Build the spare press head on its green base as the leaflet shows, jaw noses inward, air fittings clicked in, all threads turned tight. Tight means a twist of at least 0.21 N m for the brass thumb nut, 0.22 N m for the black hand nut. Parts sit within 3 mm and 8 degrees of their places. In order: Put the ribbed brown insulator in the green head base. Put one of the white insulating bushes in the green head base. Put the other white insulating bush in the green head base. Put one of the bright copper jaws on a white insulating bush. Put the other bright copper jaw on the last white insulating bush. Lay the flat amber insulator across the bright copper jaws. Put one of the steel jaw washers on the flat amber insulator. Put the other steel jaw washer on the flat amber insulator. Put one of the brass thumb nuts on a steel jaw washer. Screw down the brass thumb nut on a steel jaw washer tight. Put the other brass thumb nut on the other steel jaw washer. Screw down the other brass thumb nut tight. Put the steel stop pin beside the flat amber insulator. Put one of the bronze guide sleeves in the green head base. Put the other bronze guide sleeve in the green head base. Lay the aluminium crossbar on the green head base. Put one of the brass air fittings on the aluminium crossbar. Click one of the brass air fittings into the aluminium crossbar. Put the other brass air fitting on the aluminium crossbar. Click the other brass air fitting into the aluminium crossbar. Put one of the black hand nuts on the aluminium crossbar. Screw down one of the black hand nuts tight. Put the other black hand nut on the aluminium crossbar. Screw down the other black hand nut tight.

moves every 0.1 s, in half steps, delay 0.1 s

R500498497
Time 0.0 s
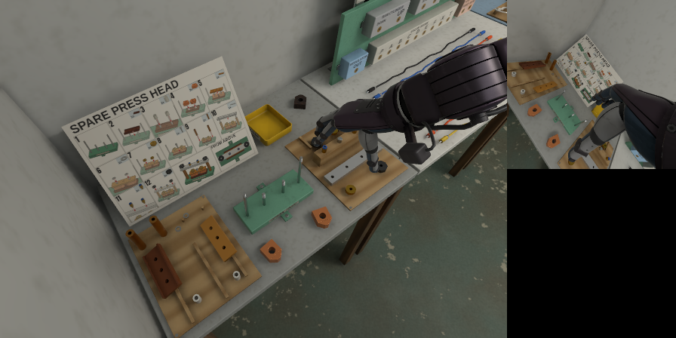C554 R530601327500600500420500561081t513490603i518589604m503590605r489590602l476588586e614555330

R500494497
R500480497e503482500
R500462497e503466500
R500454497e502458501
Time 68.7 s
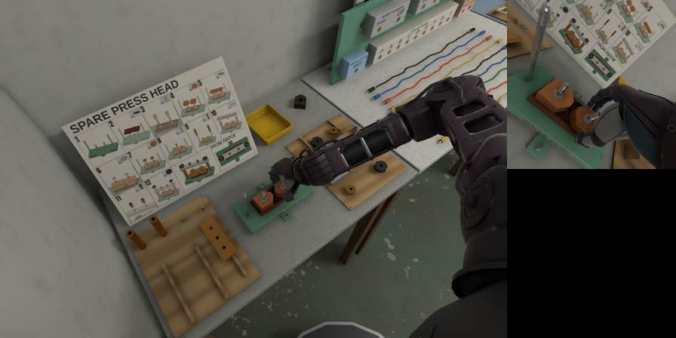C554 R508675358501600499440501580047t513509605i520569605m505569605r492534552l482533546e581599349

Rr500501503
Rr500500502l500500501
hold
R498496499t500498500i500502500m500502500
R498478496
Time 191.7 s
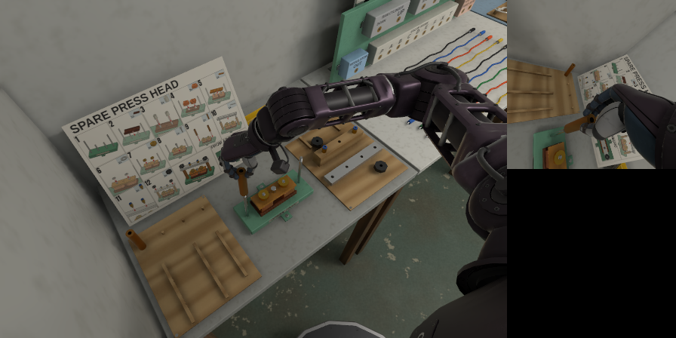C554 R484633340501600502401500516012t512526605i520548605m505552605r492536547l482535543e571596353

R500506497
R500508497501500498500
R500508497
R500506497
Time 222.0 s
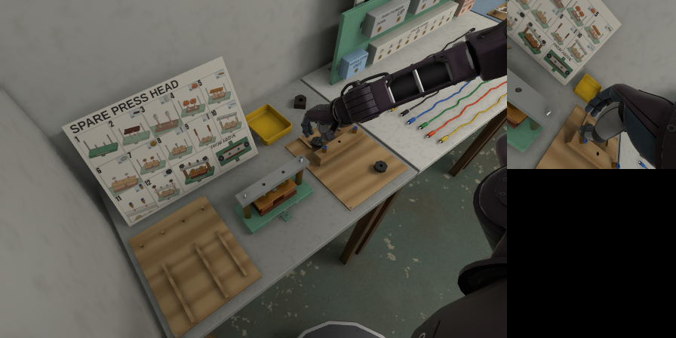C554 R530650379500600500441500581022t513523604i520557605m505557604r492534555l482533550e598569349

R541560539t499498501i500501501m500501501l501500500
R525564523500502500500
R512558510
R503538503
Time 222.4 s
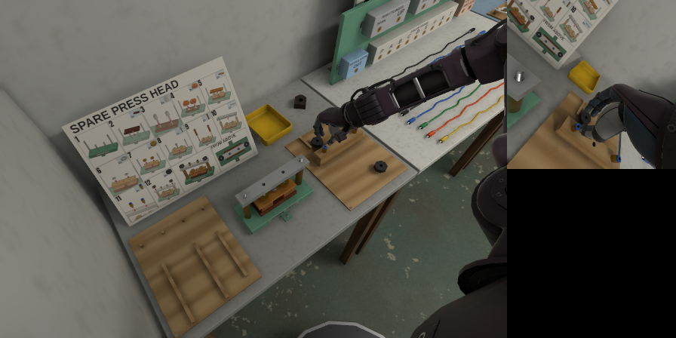C554 R538662387500600499442500581022t512522604i520557606m505557605r492534555l483533550e597570350

R498518499
hold
hold
hold
R501512498
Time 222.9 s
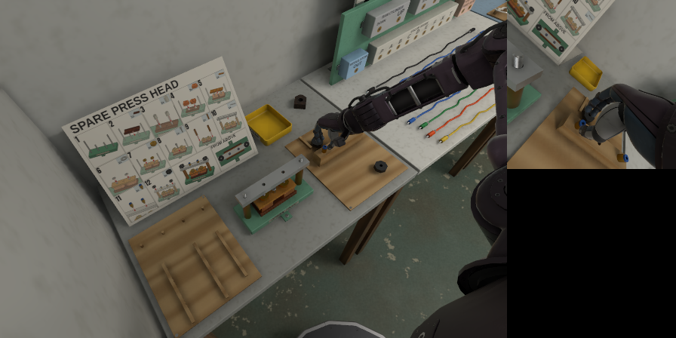C554 R538666387500600500442500582024t512522605i520558606m505558605r492534555l483533550e594573351

R501524498
R501530498
R498528499
R498516499
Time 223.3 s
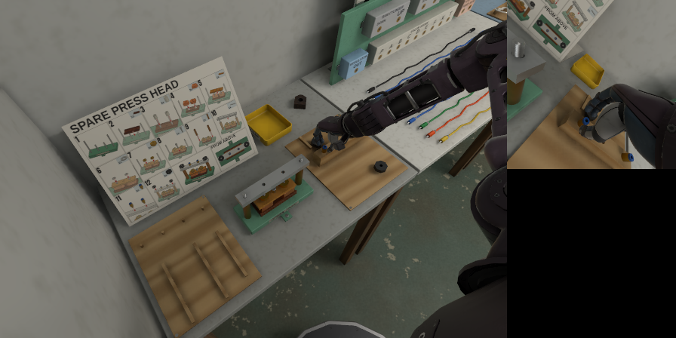C554 R538670387500600500442500581024t512522605i520558606m505558605r492534555l483533550e593575351

hold
hold
Rt500506500i500493500m500495500
hold
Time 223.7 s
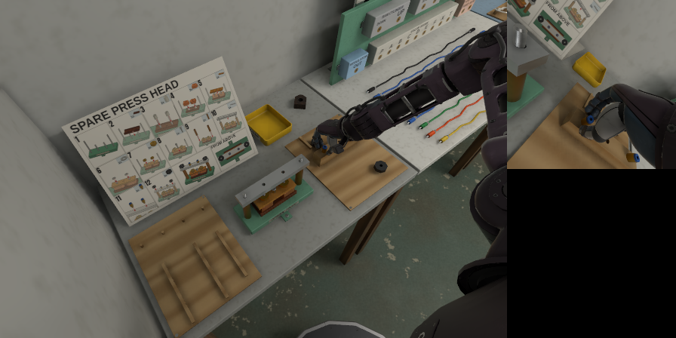C554 R538672387500600500442500582024t512522605i520558606m505558605r492534555l483533550e592577352

Ri500493499m500495500
Rt500505500i500493499m500495500
Rt500505500i500494500m500495500
R498500499t501500500i500495500m500495500
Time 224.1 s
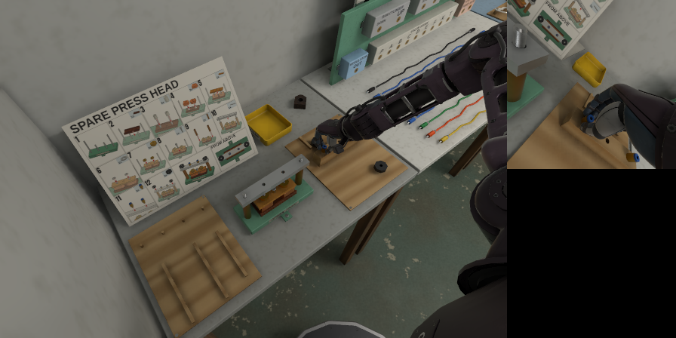C554 R538672387500600500442500582011t512527605i520549605m505552605r492534555l483533550e592577352

Rt500502499i500499499m500499499
Rt501508498i499498499m500498499
Rt501511497i499498499m500498499r500500497l500500498
Ri499497499
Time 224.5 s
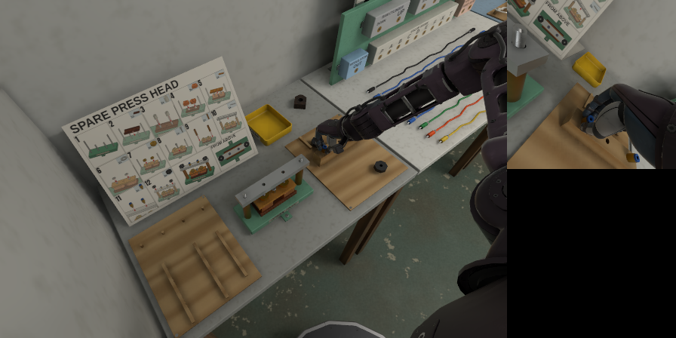C554 R538672387500600500442500582008t512527605i520547605m505549605r492534555l483533550e592577352

Rl500500498
Rt501508498i499496499m500496498r500500498l500500498
Rr500500498
hold
